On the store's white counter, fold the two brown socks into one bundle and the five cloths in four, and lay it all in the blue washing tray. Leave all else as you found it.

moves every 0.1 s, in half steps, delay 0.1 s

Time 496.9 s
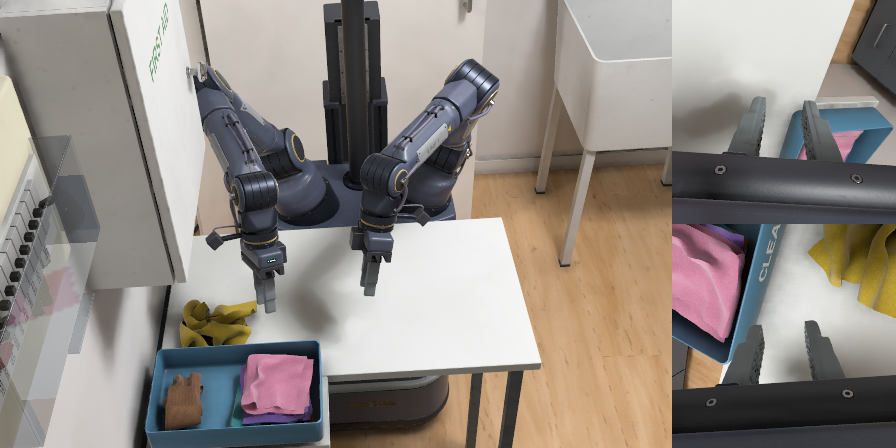C540 R455788532501593464454532583034e425725626 L505784539483593466516469406031e560725621

R497490466494472512500 L539500525508492498500
R497490466494470512500 L541502525508492498500
R499488464494470512500 L543502527508492500500
R497490462494470514500 L543502529508492500500
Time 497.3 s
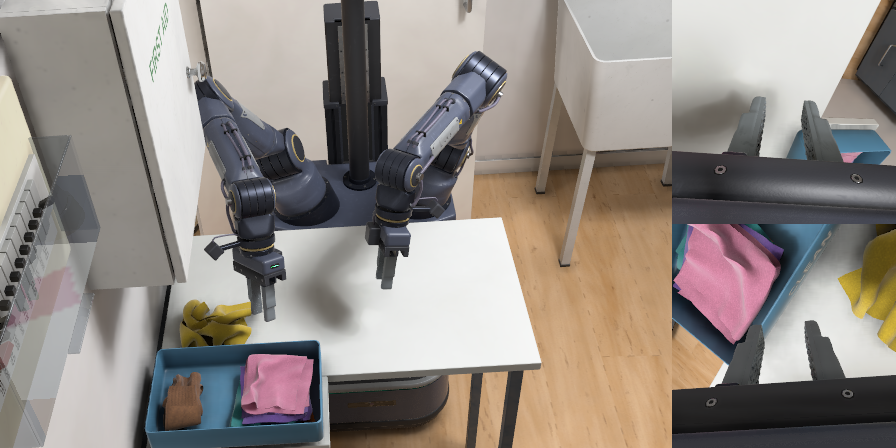C540 R454786525501592461435531570034e425728622 L513785544486595471521474406031e565723625

R497492462494470514497 L545502530508492498506
R497494464494470514500 L543502529508492498500
R497496464494470514500 L543502529508492498500
R497498462494472514500 L545502530510492498500
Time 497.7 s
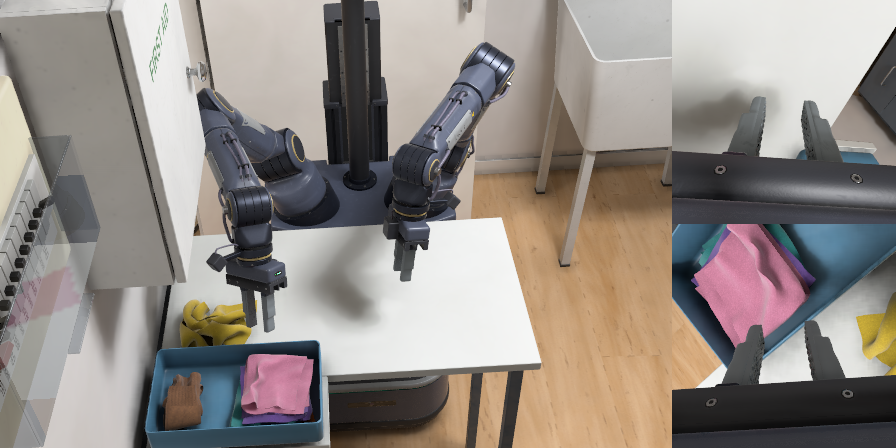C540 R453785516501590457418526552032e426732616 L522786549488596475527479406031e569721630

R497502460494472514500 L547502532510490498500
R499506458493470516500 L549504534510490498500
R497510458493468516500 L551504536510490498500
R497512456493468516500 L553504536510490496500
